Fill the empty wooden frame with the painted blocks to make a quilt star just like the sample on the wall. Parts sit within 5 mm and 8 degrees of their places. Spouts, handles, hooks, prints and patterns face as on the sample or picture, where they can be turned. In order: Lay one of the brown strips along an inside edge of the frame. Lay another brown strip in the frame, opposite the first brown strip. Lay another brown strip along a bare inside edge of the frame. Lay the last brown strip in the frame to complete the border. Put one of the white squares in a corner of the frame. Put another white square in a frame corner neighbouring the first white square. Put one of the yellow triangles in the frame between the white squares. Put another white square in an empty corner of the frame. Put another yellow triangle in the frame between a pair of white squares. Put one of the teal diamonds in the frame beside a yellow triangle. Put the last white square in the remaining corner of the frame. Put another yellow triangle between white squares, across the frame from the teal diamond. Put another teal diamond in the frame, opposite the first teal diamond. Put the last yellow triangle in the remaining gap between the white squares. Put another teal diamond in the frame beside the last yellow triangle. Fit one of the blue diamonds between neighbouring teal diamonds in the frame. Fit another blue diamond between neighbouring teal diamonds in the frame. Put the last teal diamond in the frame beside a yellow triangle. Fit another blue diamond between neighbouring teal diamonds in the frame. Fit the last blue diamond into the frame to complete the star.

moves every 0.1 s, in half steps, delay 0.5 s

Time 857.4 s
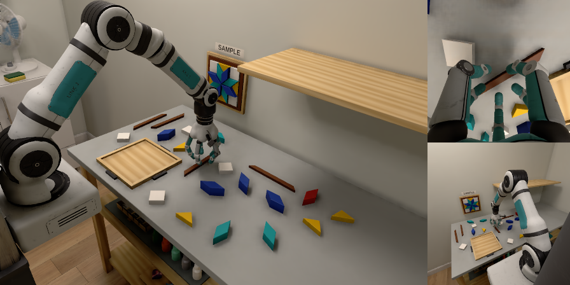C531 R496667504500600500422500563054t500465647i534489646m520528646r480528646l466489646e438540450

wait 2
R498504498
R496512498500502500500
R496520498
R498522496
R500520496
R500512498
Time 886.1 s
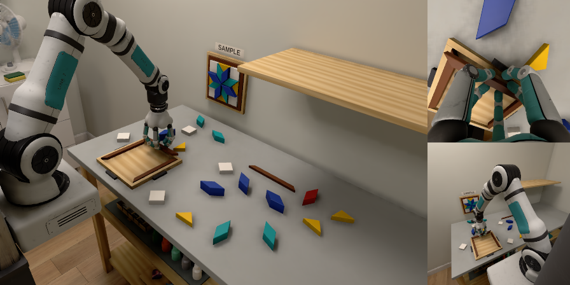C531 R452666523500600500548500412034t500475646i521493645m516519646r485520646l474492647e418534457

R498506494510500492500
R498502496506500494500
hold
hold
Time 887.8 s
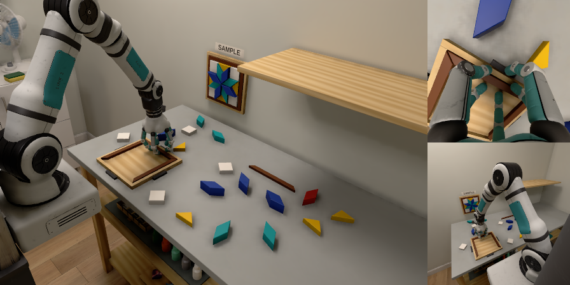C531 R452669523507599507546503411051t500467647i531490647m519527647r480527647l468490647e417532455

hold
R498498496l501500499
R498488494
R500472494
R515462487500492500500t500498500i503499500m501502500r499502500l498499500
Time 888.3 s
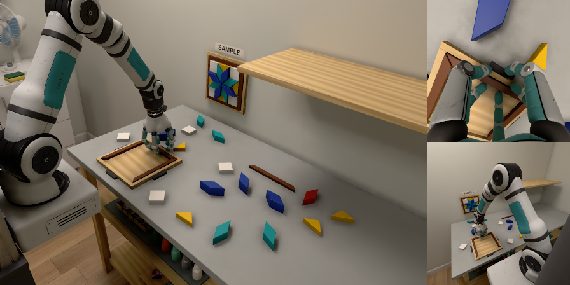C531 R453669524507599507546503411050t500467647i531490647m519527647r480527647l468490647e417533456

R541462476498478500500
R561472465496468500500
R569486463496464498500m501501500
R568496461496462498500
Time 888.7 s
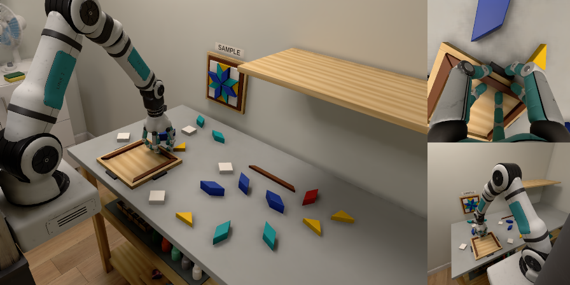C531 R453668523507599507546503411050t500467647i531490647m519527647r480527647l469490646e416532454

R568500459496462498500l499500500
R568498459498462498500
R568498459498462498500
R568498459496462498500
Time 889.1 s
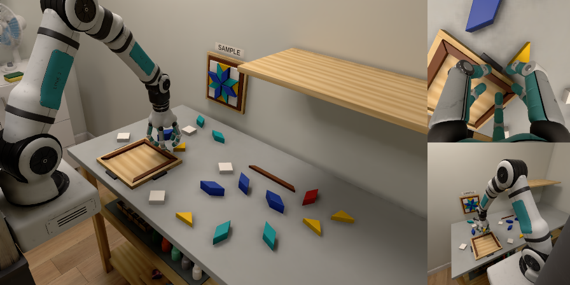C531 R462661518506600507561502421054t500465647i534489647m520528647r480528647l467489646e420530450

R568498461496462500500
R568498461496462500500
R568498461496462498500
R568500461498464498500
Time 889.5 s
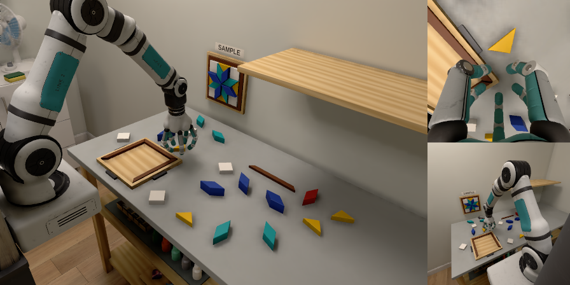C531 R477661510505600506581500441055t500465647i534489647m521529647r479529647l466489647e426531447

R570498461498464498500
R571498463496462498500
R569498463496462500500
R569498465498462500500
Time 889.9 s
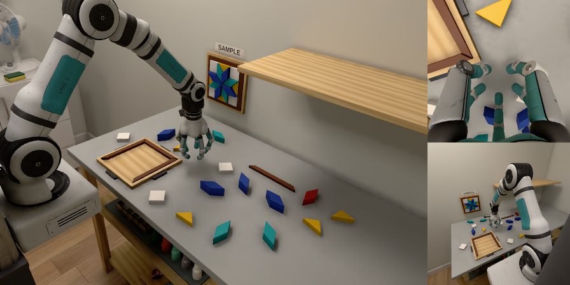C531 R491661502504600505594498466055t500465647i534489647m521529647r479529647l466489647e433533445

R571498467498462500500
R571500471498462500500
R573500473498462498500
R573498475498462498500
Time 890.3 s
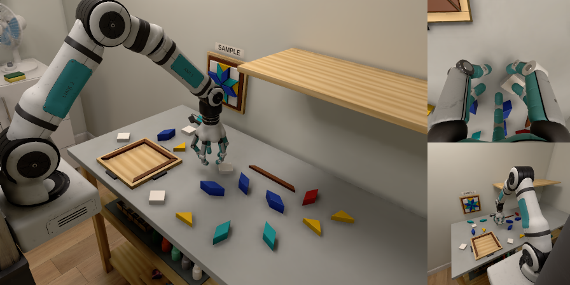C531 R506661494503600503600497493055t500465647i534489647m521529647r479529647l466489647e441537443

R573498479498462500500
R575498485498464500500
R580500493498464500500
R580500499498462500500
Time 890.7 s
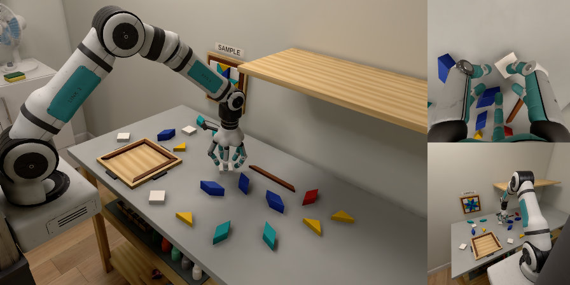C531 R522661488501600503598498521055t500465647i534489647m521529647r479529647l466489647e449543442

R580502501498462500500
R572506501498466500500
R558518502500474500500
R538524500500484498500
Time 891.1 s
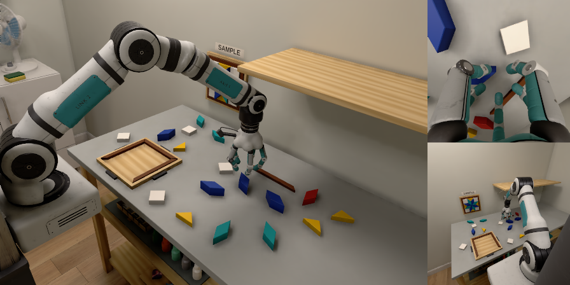C531 R538661484501600502588499547055t500465647i534489647m521529647r479529647l466489647e458553442

R518522499500492498500
R504514500
hold
hold
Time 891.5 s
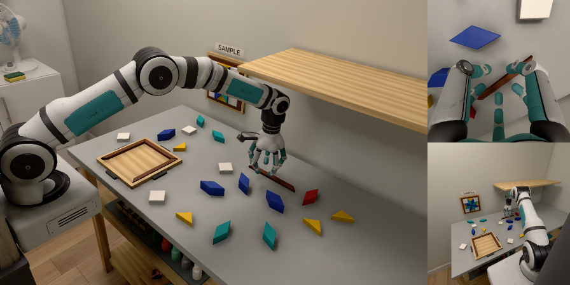C531 R554663484499600500573501569055t500465647i534489647m521529647r479529647l466489647e468570444

hold
hold
R496498500
hold
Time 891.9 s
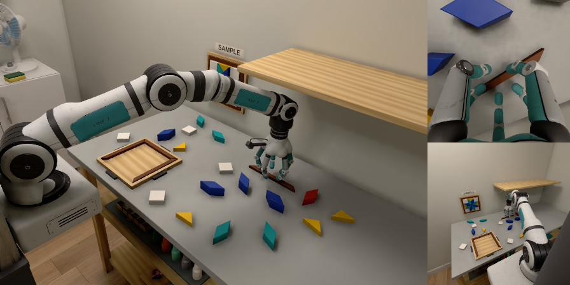C531 R558667485499600500569501573055t500465647i534489647m521529647r479529647l466489647e470574444

R496498500
R498498500
hold
hold
hold
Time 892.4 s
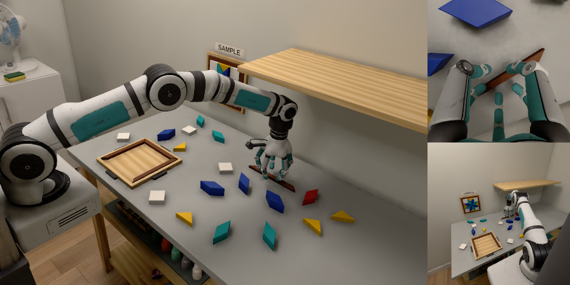C531 R558667485500600500569500572055t500465647i534489647m521529647r479529647l466489647e470574444

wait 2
R498510498
R498522498
R498528500
R498522500
R498510498
R498502498
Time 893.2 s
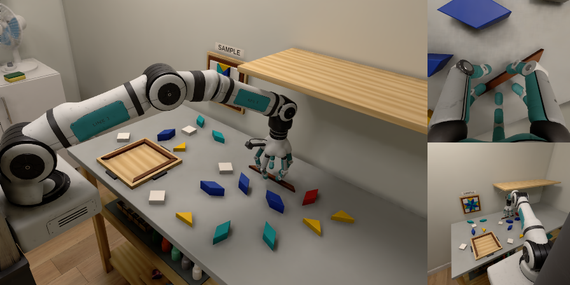C531 R558668485500600500569500572055t500465647i534489647m521529647r479529647l466489647e470574444

hold
Rt500502500i498501500m499499500r501498500l502500500
Rt500506500i494502500m497496500r503495500l505501500
Rt500509500i491503500m495493500r505493500l508502500
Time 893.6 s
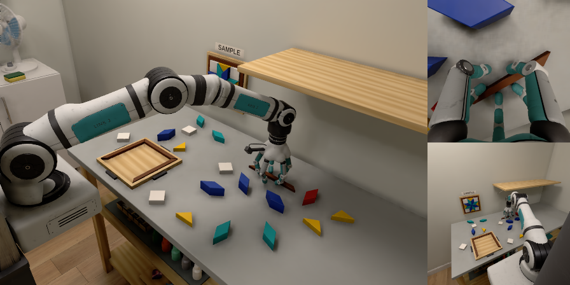C531 R558673485499600500569500572055t500465647i534489647m521529647r479529647l466489647e470577445

Rt500508500i490503500m494491500r506491500l510503500
Ri494502500m497496500r503496500l505502500
Rt500504500i495502500l505502500
Rt500502499i496502498m498496498r503496498l503502498
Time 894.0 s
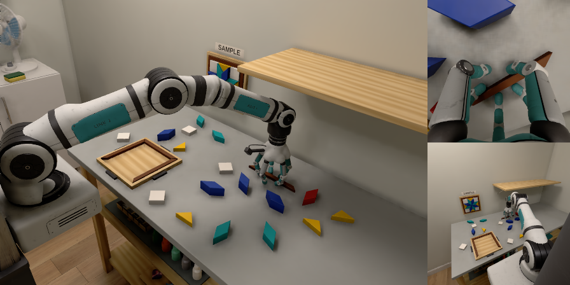C531 R558673485500600500569500572053t500466647i533489647m521528647r480528647l467489647e470577445

Rt500502498i495502497m497495497r503495497l504502497
R498496498l503502498
R498482498
R492466498
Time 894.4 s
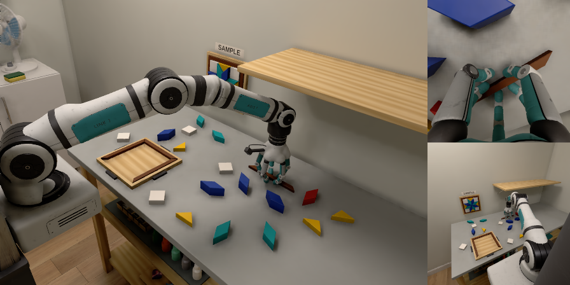C531 R558673485500600500569500572038t500475647i525491647m516522647r484522647l475491647e470577445

R464458494m498497499
R431458489
R409460486
R399468486
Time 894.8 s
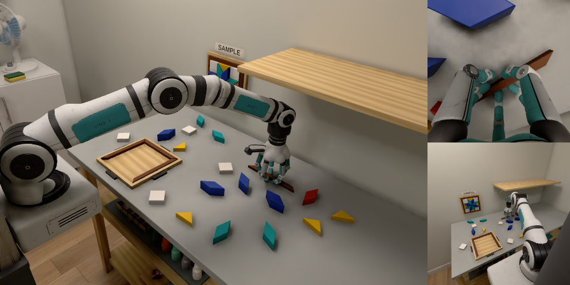C531 R558672485500600500569500572034t500477645i521491645m515521646r485521646l477491646e470576444

R394478490
R392486495
R392492499
R392496503
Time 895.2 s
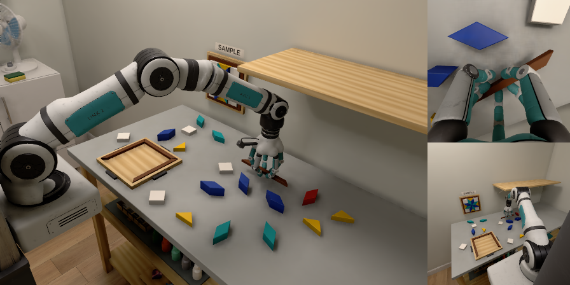C531 R548665483500600500569500572033t500477645i521491645m515521646r485521646l477491646e465564443

R390496503
R390498503
R392498503500498500500
R394498502
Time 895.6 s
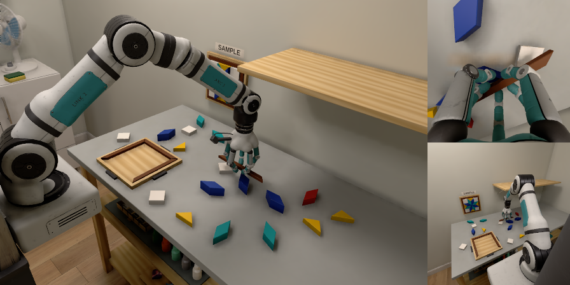C531 R523661482500600500569500572033t500477645i521491645m515521646r485521646l477491646e449542440

R392498503
R392498503
R392498501
R394498500
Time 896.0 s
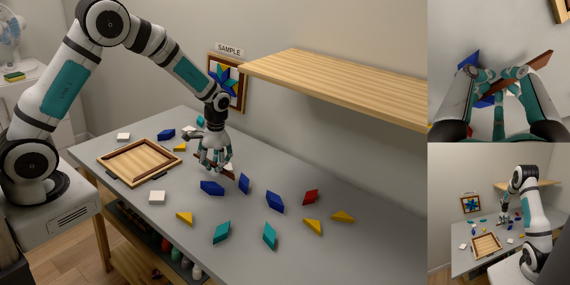C531 R500661483501600500569500573033t500477645i521491645m515521646r485521646l477491646e436532438

R394500502
R392500503
R392498503
R392498501
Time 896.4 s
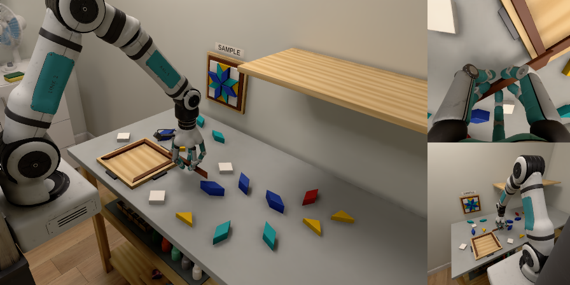C531 R477661484501600500568499573033t500477645i521491645m515521646r485521646l477491646e423525436

R394498502
R394498502
R396498502
R402502502
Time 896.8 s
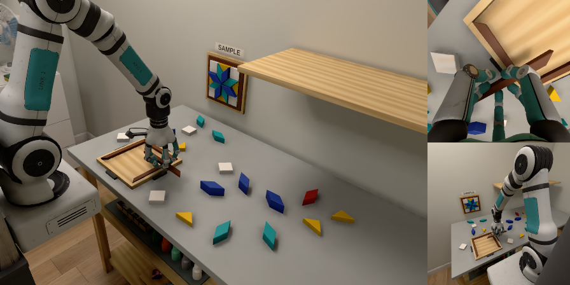C531 R453661485501600500568500573033t500477645i521491645m515521646r485521646l477491646e412521432

R420512501
R440522501500498502500
R468524499
R488520499
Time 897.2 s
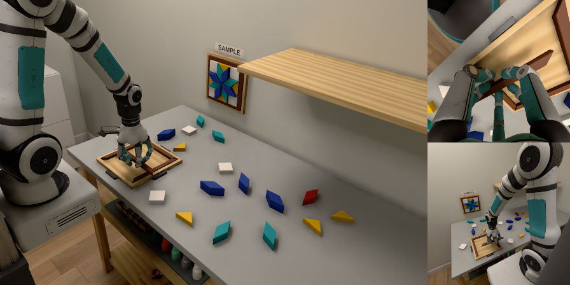C531 R431661485501600500568499573033t500477645i521491645m515521646r485521646l477491646e403518428

R500512498
hold
hold
hold
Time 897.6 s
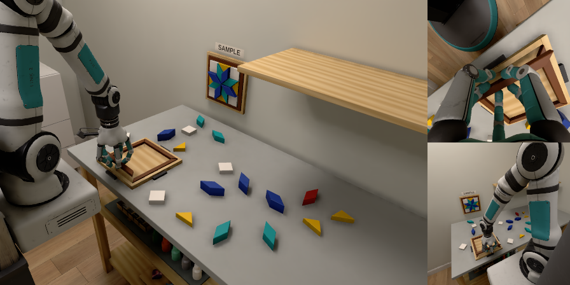C531 R417665486501600500568500574033t500477645i521491645m515521646r485521646l477491646e400519430

hold
hold
R502498498
hold
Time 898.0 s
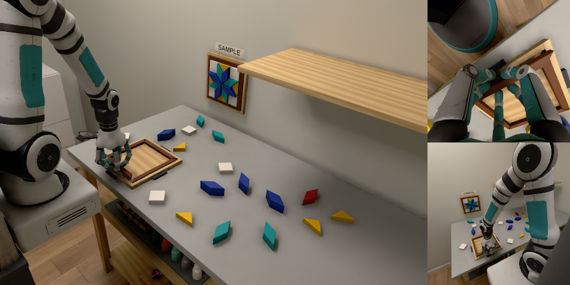C531 R417666486500600500568500574033t500477645i521491645m515521646r485521646l477491646e401519432

R502498498
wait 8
R502500498
R506502500500498500500
R504502500
R502504498
R502508498496500504500
R502510500492500508500
R502508502490500510500
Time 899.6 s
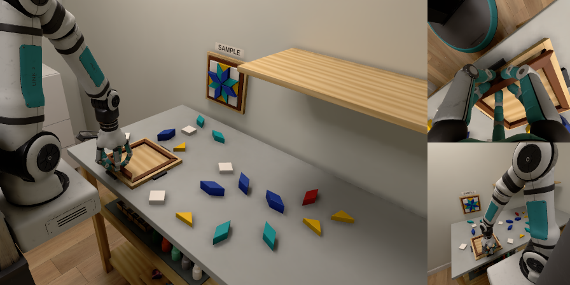C531 R418667486500600500568500574033t500477645i521491645m515521646r485521646l477491646e401519432

R502506502490500508500
R502502500494500506500
hold
hold
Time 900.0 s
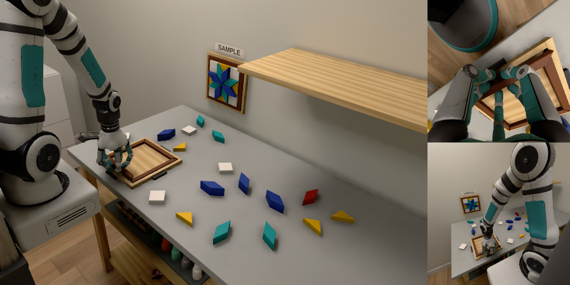C531 R418668486498600498567503574033t500477645i521491645m515521646r485521646l477491646e402520435

hold
hold
hold
hold
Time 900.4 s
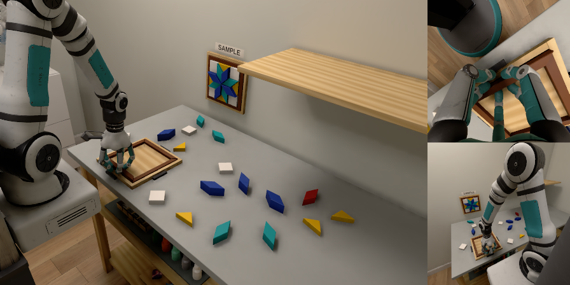C531 R418669486493599492567511574033t500477645i521491645m515521646r485521646l477491646e404522439

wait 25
Rt500498501i501502500m500498499r501498499l500502499
Rt500494501i506500500m502502500r498502500l496501500
Rt500491502i509499501m504505501r496505501l492499501
Rt500492501i510499501m504505500r495505500l492499501
Rm504504500r496504500l493499501
Rm502502500r498502500l497500500
Ri501500500l499500500
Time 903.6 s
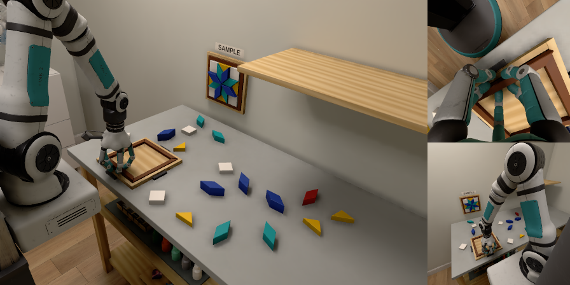C531 R418669486493599492567511574034t500476645i522491646m515521646r485521646l477491645e404522439

hold
R498498494
R494500488
R492500488
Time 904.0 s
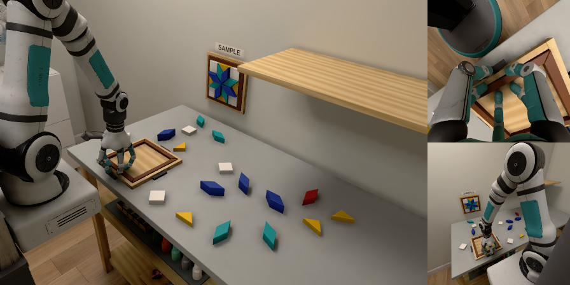C531 R418669486493599492567511574049t500468646i531490646m519526646r481526646l469490647e404522439

R494498492
R500498496
R504496500
R506486500
R508474494500502498500t500498500i501500500m501501500r500501500l499500500
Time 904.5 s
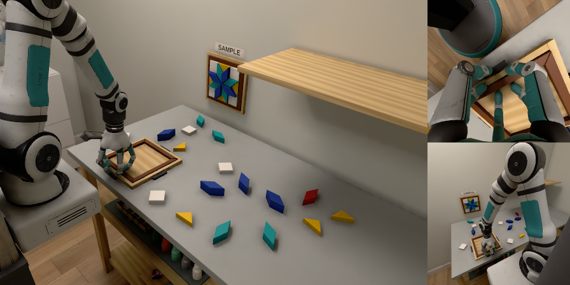C531 R417669485493599492567510574050t500467646i532490646m519527646r480527646l468490646e404521438

R527474477500514496500t500495500i504499500m503504500r497504500l496499500
R550480460502528496500t500493500i506498500m504505500r496505500l494498500
R568488449502534496500
R570496445502536494500r498503500
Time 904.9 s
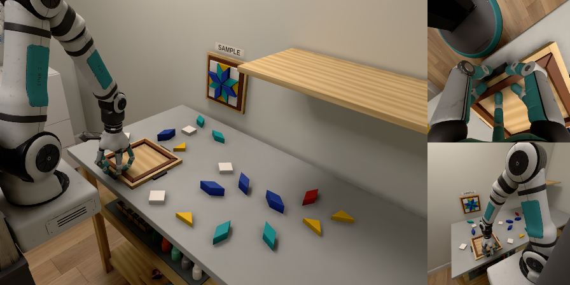C531 R417669485493599492567511574050t500467646i532490646m520527646r480527647l468490646e404521437

R570500445502536494500
R570500445502536494500
R572498445502538494500
R572498445502538494500
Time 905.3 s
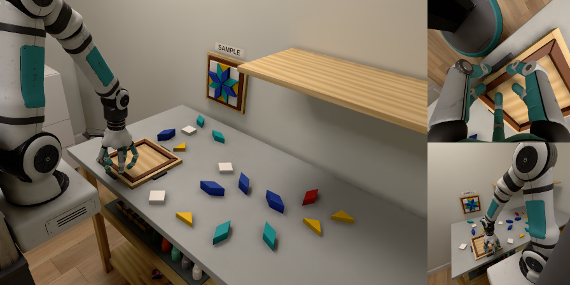C531 R425664480494600494576508564060t500462646i536489646m522531646r478530647l464489646e404519429

R570500445502536494500
R568500447502534496500
R560500453502532496500
R550500460502526496500
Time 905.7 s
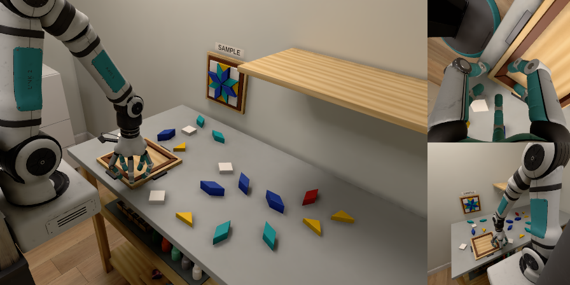C531 R440664468496600497591505542064t500460646i538488646m523532647r476532647l462488646e406518424

R533502475500516496500
R517506487500508498500
R506506496
hold
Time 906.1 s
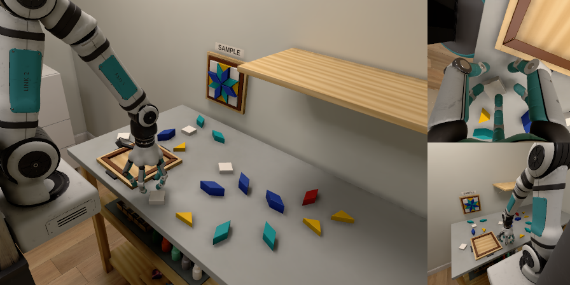C531 R455664457498600500599502516064t500460646i538488646m523532647r476532647l462488646e410518421

hold
hold
hold
hold
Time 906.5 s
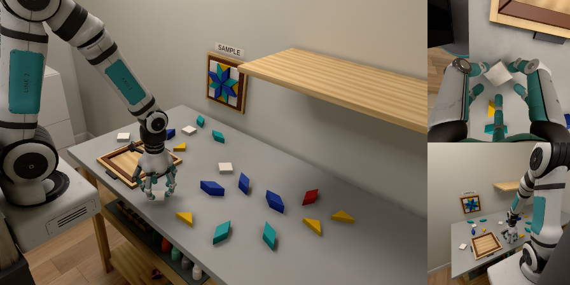C531 R461665453500600500600500505064t500460646i538488646m523532647r476532647l462488646e412519421

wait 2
R500508498
R500516498
R500522498
R500522500500502500500
R500518500
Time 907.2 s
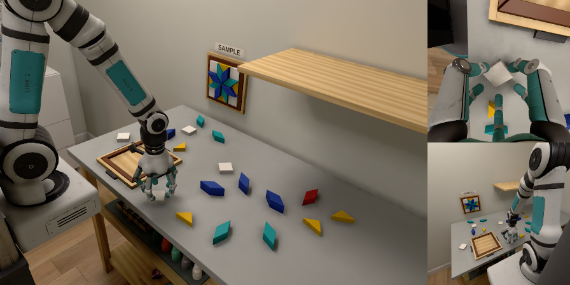C531 R461665453500600500600500506064t500460646i538488646m523532647r476532647l462488646e412519421

R500512500
R500506498
hold
hold
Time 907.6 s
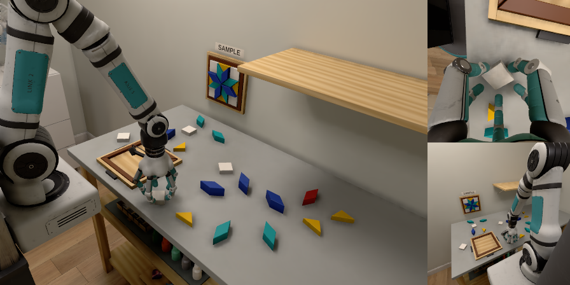C531 R461669453500600500600500506064t500460646i538488646m523532647r476532647l462488646e416520424

Rt500501500i499500500m499499500r501499500l501500500
Rt500505500i495501500m497496500r503496500l504501500
hold
Rt500505500i495502500m497496500r503496500l504501500
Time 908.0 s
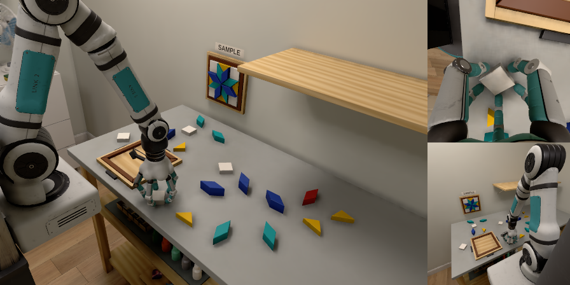C531 R461671453500600500600500505064t500460646i538488646m523532647r476532647l462488646e418521425

Rt500505500i495502500m497496500r503496500l504502500
Rt500500501i496502500m497496500r503496500l504502500
Rt500499500i495501500m500500499r500499500l504502500
Rt500502499i499500499m499498499r501498499l501500499
Rt500506498i496501498m497495498r503496498l504501498
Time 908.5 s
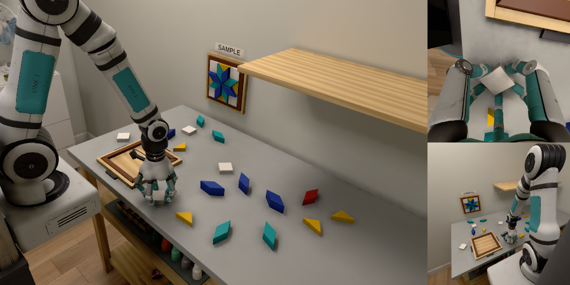C531 R461671453500600500600500505055t500465646i533489647m521529647r479529647l466489646e418521425

Rr503495498
R500496498
R500484500i496501499m498496499
R496470502500498500500
R479458521500490500500l504500499
R460456542500480500500
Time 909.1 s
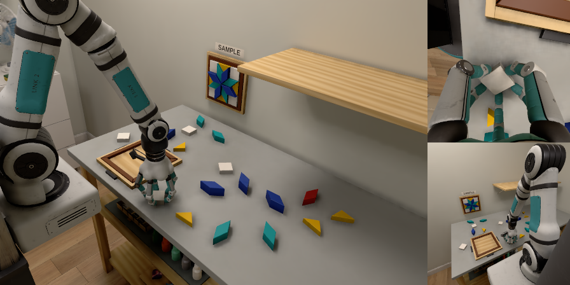C531 R461671453500600500600500505052t500465647i531490646m519527646r481527646l468490646e418521425

R442470560500472500500
R433488571500468500500
R429498577500468502500
R431500579502466502500
